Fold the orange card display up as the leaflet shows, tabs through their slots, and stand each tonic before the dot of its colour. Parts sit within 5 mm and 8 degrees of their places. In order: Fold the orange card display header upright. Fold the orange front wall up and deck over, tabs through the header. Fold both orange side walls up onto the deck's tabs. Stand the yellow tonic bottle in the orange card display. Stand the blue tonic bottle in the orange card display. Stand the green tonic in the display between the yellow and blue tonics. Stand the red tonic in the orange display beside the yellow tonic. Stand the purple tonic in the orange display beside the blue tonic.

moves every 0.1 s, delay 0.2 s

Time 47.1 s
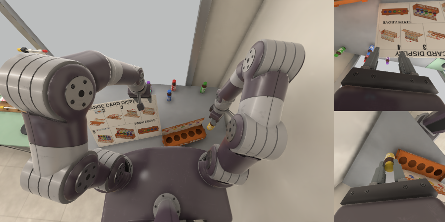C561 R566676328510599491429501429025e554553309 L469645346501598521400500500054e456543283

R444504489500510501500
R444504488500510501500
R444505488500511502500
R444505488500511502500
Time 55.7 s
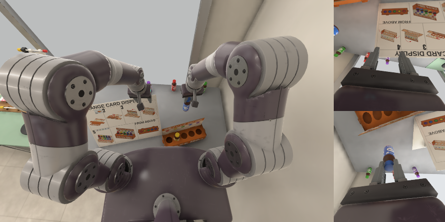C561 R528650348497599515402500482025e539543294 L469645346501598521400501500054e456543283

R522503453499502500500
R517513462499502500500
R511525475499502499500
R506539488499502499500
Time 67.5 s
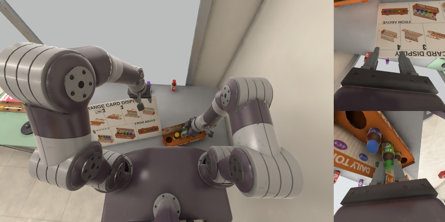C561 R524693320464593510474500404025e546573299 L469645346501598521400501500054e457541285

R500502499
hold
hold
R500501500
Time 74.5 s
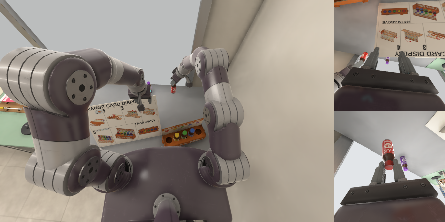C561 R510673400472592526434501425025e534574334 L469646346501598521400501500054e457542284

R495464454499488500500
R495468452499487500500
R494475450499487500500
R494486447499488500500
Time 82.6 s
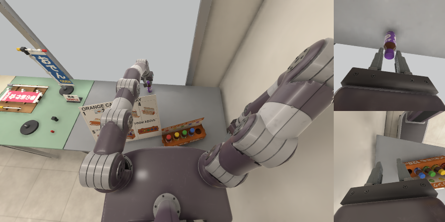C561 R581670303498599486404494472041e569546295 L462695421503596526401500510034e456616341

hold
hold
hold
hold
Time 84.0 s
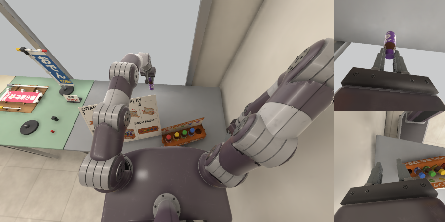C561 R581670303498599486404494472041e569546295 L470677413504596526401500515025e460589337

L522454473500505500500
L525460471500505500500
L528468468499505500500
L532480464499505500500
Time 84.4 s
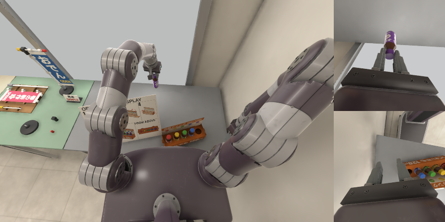C561 R581670303498599486404494472041e569546295 L480657403506596526402500522025e464570327

L535491460500505499500
L538497458500504499500
L538498457499504500500
L538499457499505500500
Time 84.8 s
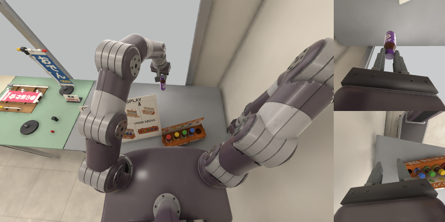C561 R581670303498599486404494472041e569546296 L496649386508596526404500530025e471557313

L538499456500505500500
L538499457500505499500
L538498457499505499500
L538499457499505500500
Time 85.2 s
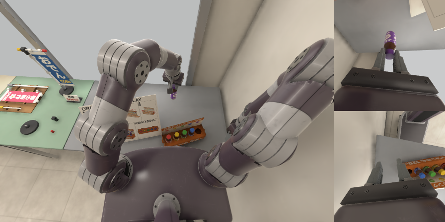C561 R581670303498599486404494472041e569546296 L512649368509596525407499536025e478553304

L539499456499505500500
L539498457500505499500
L538499457500505499500
L538499456500505500500
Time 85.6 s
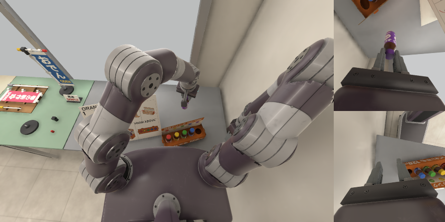C561 R581670303498599486404494472041e569546296 L527649353510596524409500541025e483551298

L537501457499505500500
L531510464499505499500
L523521474500505499500
L513536485500504499500
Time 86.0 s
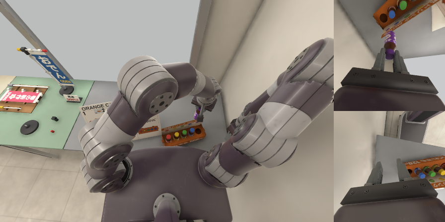C561 R581670303498599486404494472041e569546296 L545649334512596523413500548025e493553289

L505548494500503500500
L501555499500504500500
L499552499500504500500
L499532499
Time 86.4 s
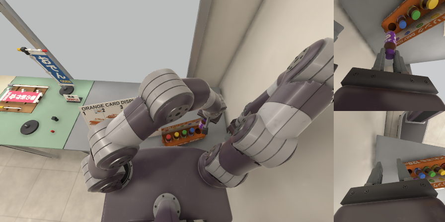C561 R581670303498599486404494472041e569546296 L550663328514596523415500553025e499559290

L499511499500501499500
hold
hold
hold
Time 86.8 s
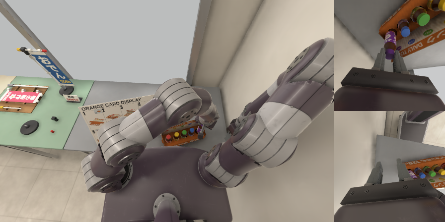C561 R580670303498599486404494472041e569546296 L550678328515596522417500556025e504568293

hold
L500499500
L500499501
hold
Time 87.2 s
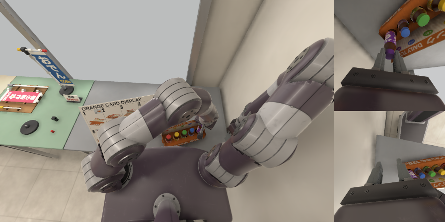C561 R581670303498599486404494472041e569546296 L550678328515596522417500556025e504568293

hold
hold
L496501500500499500500
L494505501
L496509501
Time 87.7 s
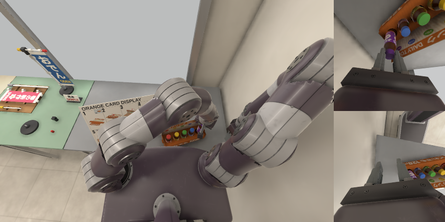C561 R581670303498599486404494472041e569546296 L550679329515596522417500555025e504568294

L498513500
L499524499
L499534499
L499529499
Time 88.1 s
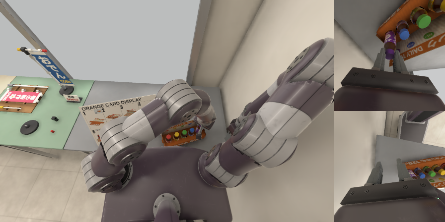C561 R581670303498599486404494472041e569546296 L549684329515597522417500555025e505571295

L499517499500500500513
L499507499
L499502499
hold
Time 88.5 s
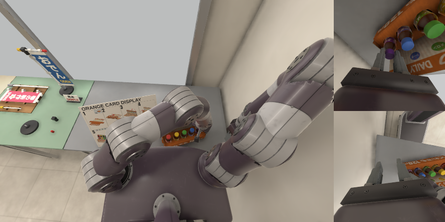C561 R580670303498599486404494472041e569546296 L549695329514597522417500555038e509580297

L499500499
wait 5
L498499499
hold
hold
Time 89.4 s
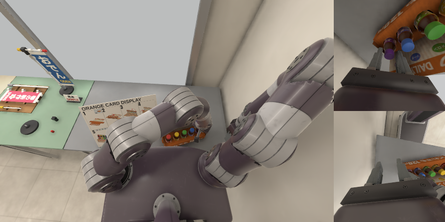C561 R581670303498599486404494472041e569546296 L549695329514597522417500555038e509581297

hold
L497484496500500500503
L493469492500500500515
L486459490
Re501500499 L479455489e479458488
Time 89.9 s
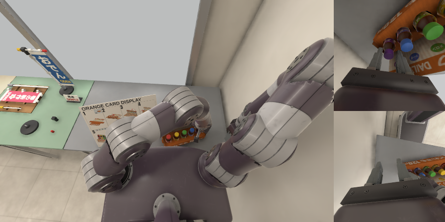C561 R580670303498599486404494472041e569546296 L548691328514597522417500555052e507575295

L474452488e473457486
Re500500499 L474455489e472461485
L483472492
hold
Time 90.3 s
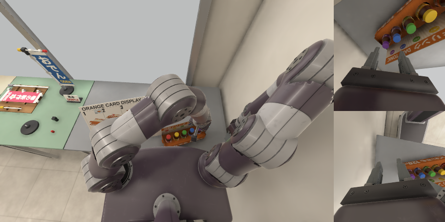C561 R581671303498599486404494472041e569547296 L541675325515596522417500555053e499562291

L499499499
hold
hold
hold
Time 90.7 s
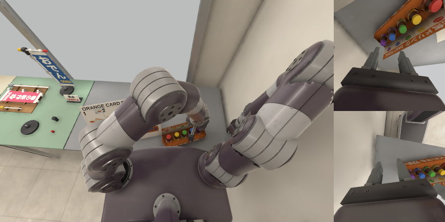C561 R581671303498599486404494472041e569547296 L537668323514597522417500555053e494556289

hold
hold
hold
hold
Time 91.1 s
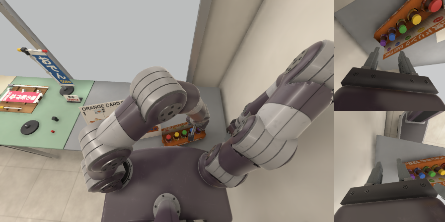C561 R581671303498599486404494472041e569547296 L537668323514597522417500555053e494556289

hold
hold
hold
hold
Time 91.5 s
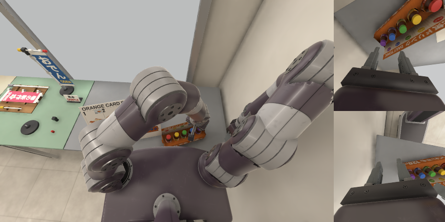C561 R581671303498599486404494472041e569547296 L537668323514597522417500555053e494556289

hold
hold
hold
hold
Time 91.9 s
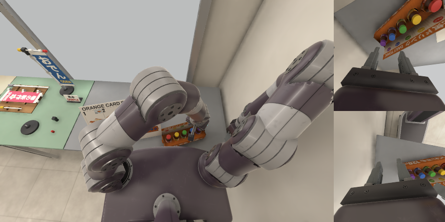C561 R581671303498599486404494472041e569547296 L537668323514597522417500555053e494556289

done
